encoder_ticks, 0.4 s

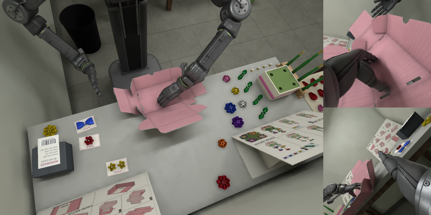R joints -26 55 -41 102 51 57 73, 312 -215 837, 48 87 15, 87 -49 6, 24, tips 47 87 63, 23 120 81, 4 126 89, -15 122 82, -34 105 70. L joints 64 33 -95 87 94 -38 -42, 475 31 794, 1 -2 -100, -8 100 -2, 79, tips 12 6 104, 18 -86 105, 3 -85 105, -11 -86 102, -24 -86 87. Torso joints 733. Base. Camera 794 -175 1584, -32 19 -93, 34 94 7
1755,2677,1586,3207,2625,2693,2874,24,47,87,63,23,120,81,4,126,89,-15,122,82,-34,105,70,2781,2421,968,3039,3120,1613,1567,79,12,6,104,18,-86,105,3,-85,105,-11,-86,102,-24,-86,87,733,0,0,2048

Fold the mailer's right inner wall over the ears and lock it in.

1754,2670,1587,3209,2635,2695,2882,23,47,87,63,22,121,81,4,129,85,-16,122,82,-34,105,70,2772,2412,965,3023,3120,1616,1562,80,17,3,105,17,-86,105,1,-93,105,-11,-87,102,-24,-86,87,732,0,0,2048
